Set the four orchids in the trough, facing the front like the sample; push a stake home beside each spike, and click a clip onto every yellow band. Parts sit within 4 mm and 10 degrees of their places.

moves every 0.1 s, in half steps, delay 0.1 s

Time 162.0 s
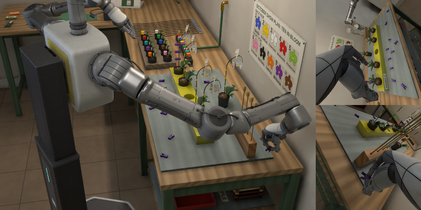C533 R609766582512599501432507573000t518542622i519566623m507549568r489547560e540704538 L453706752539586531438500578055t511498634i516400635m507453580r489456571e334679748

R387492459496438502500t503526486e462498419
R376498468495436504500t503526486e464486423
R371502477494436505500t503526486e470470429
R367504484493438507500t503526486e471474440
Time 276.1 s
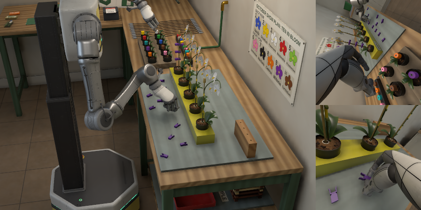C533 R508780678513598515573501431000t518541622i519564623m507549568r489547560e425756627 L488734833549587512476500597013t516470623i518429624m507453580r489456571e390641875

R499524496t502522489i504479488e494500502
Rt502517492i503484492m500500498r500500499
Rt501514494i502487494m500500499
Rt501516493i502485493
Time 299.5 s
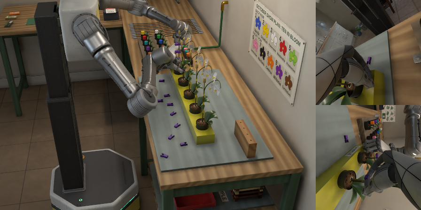C533 R523751733569571517476500597001t518540622i519565624m507549567r489547560e475729618 L513773779514598484578499563000t519454620i520445621m507451568r489453560e461702849

Rt500499500 Lt503473486
Rt500499499i500500499 Lt503473486
Ri500501499 Lt503473487
Rt499496499i499504499 Lt503473487
Rt498491500i499507499m500499505r500498504 Lt503473487
Ri499505500m500499506r500499505 Lt503473486
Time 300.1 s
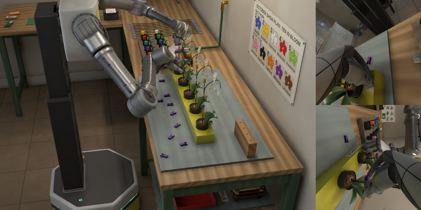C533 R523751733569571517476500597006t517537621i518568623m507549567r489547560e475729618 L513773779514598484578499563000t519454620i520445621m507451568r489453560e461702849

Rt499495501i500502501m500499506r500499506 Lt503473486
R490496501m500500507r500499506 Lt503473487
R472490497m500500506r500499505 Lt503473487
R452494492498500501500m500499505r500498504 Lt503473487
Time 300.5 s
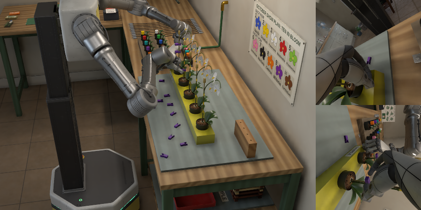C533 R522751733569571517476500597014t516530622i518572624m507548576r489545568e474729618 L513773779514598484578499563000t519454620i520445621m507451568r489453560e461702849

R441504487m500499503r500499502 Lt503473487
R439530479499502498500 Lt503473486
R440566468499504498500 Lt503473486
R449594464500506500500 Lt503473486
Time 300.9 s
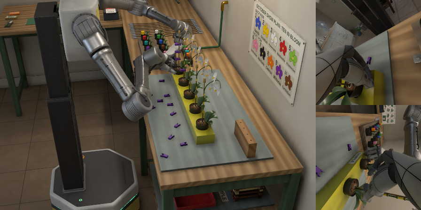C533 R510754729569570516476501597013t516530622i518572624m507547580r489543571e463735613 L513773779514598484578499563000t519454620i520445621m507451568r489453560e461702849

R462602467501508502500 Lt503473487
R477594475 Lt503473487
R488572487500504500500 Lt503473487
R495546495 Lt503473486
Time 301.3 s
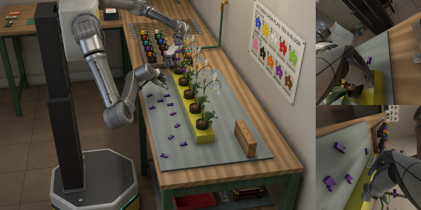C533 R503774722569571513481500598013t516530622i518572624m507547580r489543571e446742610 L513773779514598484578499563000t519454620i520445621m507451568r489453560e461702849

R498522501 Lt503473486
Lt503473486
Lt503473487
Lt503473487
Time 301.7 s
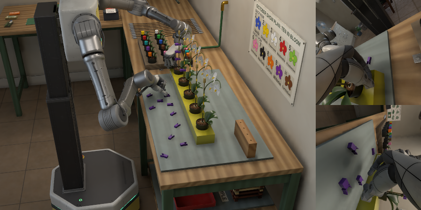C533 R502778722569571513481500598013t516530622i518572624m507547580r489543571e444743611 L513773779514598484578499563000t519454620i520445621m507451568r489453560e461702849

Lt503473487
Lt503473486
R502498499 Lt503473486
Lt503473486
Lt503473487
Lt503473487
Lt503473487
Lt503473486
R500508500500492500500 Lt503473486
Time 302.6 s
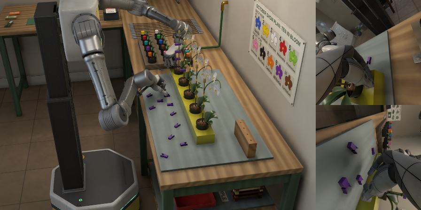C533 R503778722569571513481500598013t516530622i518572624m507547580r489543571e444742611 L513773779514598485578499563000t519454620i520445621m507451568r489453560e461702849

R500520500500482500500 Lt503473487
R502526499500480500500 Lt503473487
R502528499501484502500 Lt503473487
R502522499501490502500 Lt503473486
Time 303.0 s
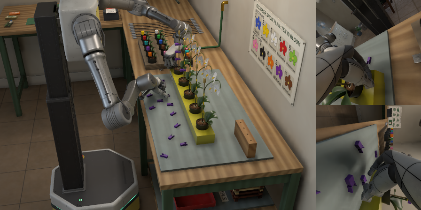C533 R503782722568571520471501596013t516530622i518572624m507547580r489543571e448739608 L513773779514598485578499563000t519454620i520445621m507451568r489453560e461702849

R500512500 Lt503473486
R498506501500498500500 Lt503473487
Lt503473487
Lt503473487
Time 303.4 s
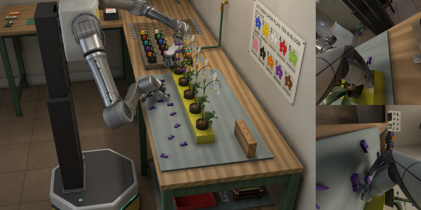C533 R503784722567571523467500595013t516530622i518572624m507547580r489543571e450737607 L513773779514598485578499563000t519454620i520445621m507451568r489453560e461702849

Lt503473486
Rt500501500i500498500 Lt503473486
Rt501505500i501495500 Lt503473487
Lt503473487
R500504500t501505500i501495500 Lt503473487
Rt501505500i501494500 Lt503473486
Rt501505500 Lt503473486
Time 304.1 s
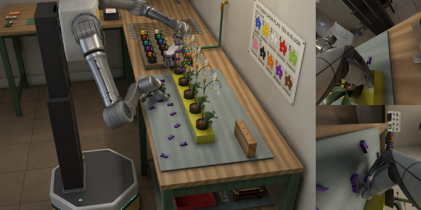C533 R503784722567571523467499595008t517534622i518570624m507547580r489543571e450737607 L513773779514598484578499563000t519454620i520445621m507451568r489453560e461702849

Rt501505500i501494499 Lt503473486
Rt501505500i501493499 Lt503473487
Rt501505500 Lt503473487
Rt501505500i501493499 Lt503473487
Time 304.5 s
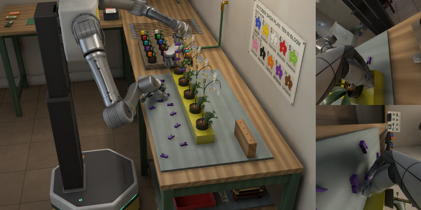C533 R503784722567571524467499594001t518540622i518569625m507547580r489543571e450737607 L513773779514598484578499563000t519454620i520445621m507451568r489453560e461702849

Rt500504498i501493496 Lt503473486
Rt501514493i503482491m500500497r500500498 Lt503473486
Rt503523487i506473484r500500497 Lt503473486
Rt503526486i506472483m500500496r500500497 Lt503473487
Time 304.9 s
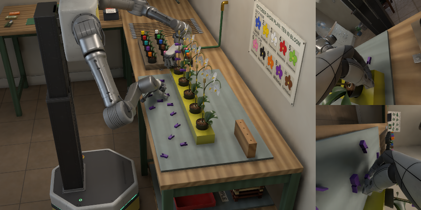C533 R503784722567571523467500595000t518543622i518567624m507547578r489543570e450737607 L513773779514598484578499563000t519454620i520445621m507451568r489453560e461702849

R499502498t503526486m500500497r500500497 Lt503473487
R499490498t503526486i506474484m500500497r500500497 Lt503473487
R499474498t503526486m500500497r500500497 Lt503473486
R502450506500502500500t502523489i504478488m500500497r500501497 Lt503473486
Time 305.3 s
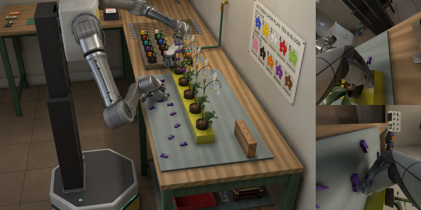C533 R503784722567571523467500595000t518543622i519565623m507547575r489543566e451737607 L513773779514598484578499563000t519454620i520445621m507451568r489453560e461702849

R505428511500504500500t501517492i503483492m500500497r500501497 Lt503473487
R514408521498508501500t501512495i502488495m500500497r500501497 Lt503473487
R523396531498512501500t501512495m500500497r500501497 Lt503473487
R532390535499514498500t501514494i502487494m500501497 Lt503473486
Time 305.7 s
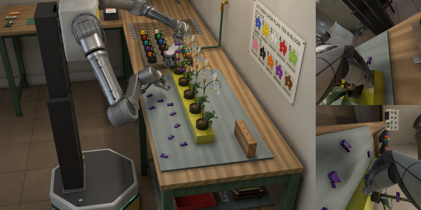C533 R504770724567571521470500595000t518542622i518565623m507547571r489544563e457734607 L513773779514598485578499563000t519454620i520445621m507451568r489453560e461702849

R538390533499516498500t501513495i502488495r500501499 Lt503473486
R541404530500514500500t501513495m500502499r500502499 Lt503473487
R542420526500510500500t501513495 Lt503473487
R541448520500508500500t501513495 Lt503473487
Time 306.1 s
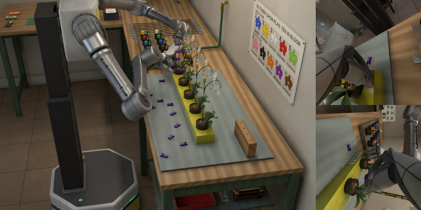C533 R512748730569571513480501598000t518542622i518566624m507548568r489546560e471731617 L513773779514598485578499563000t519454620i520445621m507451568r489453560e461702849

R535472514t501513494 Lt503473486
R522488506502502499500t501513494 Lt503473486
Rt501513494 Lt503473487
Rt501513495 Lt503473487
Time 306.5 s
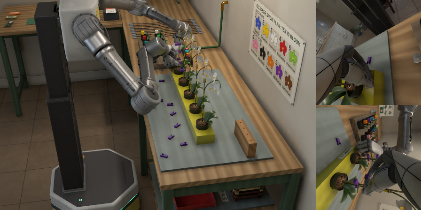C533 R519740733570571511484500599000t518542622i518566624m507549568r489547560e479727621 L513773779514598484578499563000t519454620i520445621m507451568r489453560e461702849

Rt501513495 Lt503473487
Rt501513495 Lt503473486
Rt501513494 Lt503473486
Rt501513494 Lt503473487
R498502501 Lt503473487
Lt503473487
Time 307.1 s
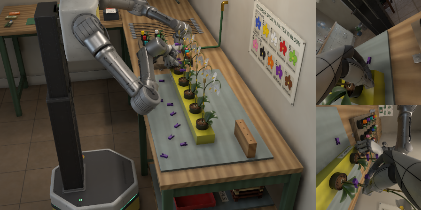C533 R519740733570571511484500599000t518542622i518566624m507549568r489547560e479727621 L513773779514598484578499563000t519454620i520445621m507451568r489453560e461702849

Lt503473486
Lt503473486
Lt503473487
R504498499500496500500 Lt503473487
R513496494500486500500 Lt503473487
R521496494500482500500 Lt503473486
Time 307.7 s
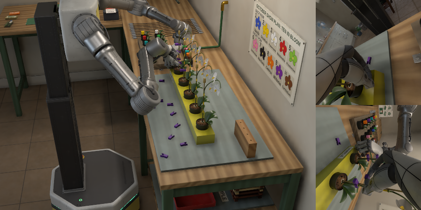C533 R520740732569571514480500598000t518542622i518566624m507549568r489547560e480725619 L513773779514598484578499563000t519454620i520445621m507451568r489453560e461702849

R527496499t502514494i503486494 Lt503473486
R528500505t501513495i502488495 Lt503473487
R526500505t501513495 Lt503473487
R524502506t502513494 Lt503473487
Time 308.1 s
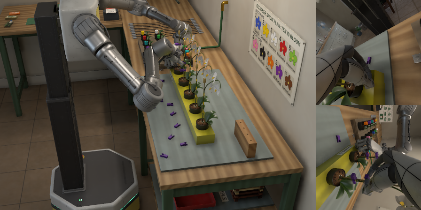C533 R526740733568571518475500597000t518543622i518566624m507549568r489547560e483720617 L513773779514598484578499563000t519454620i520445621m507451568r489453560e461702849

R522502505t501513494 Lt503473486
R520504505t502515493i503485493 Lt503473486
Rt502518492i503482491 Lt503473486
R506504500t502520491i504480490 Lt503473487
